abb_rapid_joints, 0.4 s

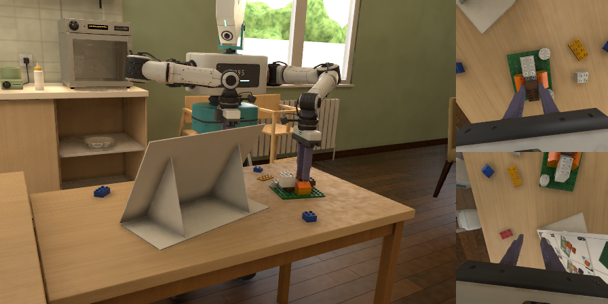R joints 99 46 -99 114 -85 85 -10, 410 -181 127, -1 0 -100, 97 -22 -1, 46. L joints 95 13 -109 72 -80 75 -46, 531 63 63, 0 0 -100, -97 22 0, 34. Torso joints 271. Base. Camera 1562 -798 482, -85 46 -26, 46 88 4
T_ROB_R: MoveAbsJ [98.9,45.8,-98.7,113.8,-85.0,85.5,-9.8], vmax, fine, tool0;
T_ROB_R: g_MoveTo 46.4;
T_ROB_L: MoveAbsJ [95.3,13.4,-108.9,72.5,-79.6,74.9,-46.1], vmax, fine, tool0;
T_ROB_L: g_MoveTo 34.3;
Set_torso [271.0];
Set_base [0.0,0.0,0.0];

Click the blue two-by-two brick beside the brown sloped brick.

T_ROB_R: MoveAbsJ [98.9,45.8,-98.7,113.9,-85.0,85.5,-9.7], vmax, fine, tool0;
T_ROB_L: MoveAbsJ [96.4,13.9,-108.4,73.1,-79.1,75.8,-46.0], vmax, fine, tool0;
T_ROB_L: g_MoveTo 46.4;
Set_base [-0.1,0.0,0.0];
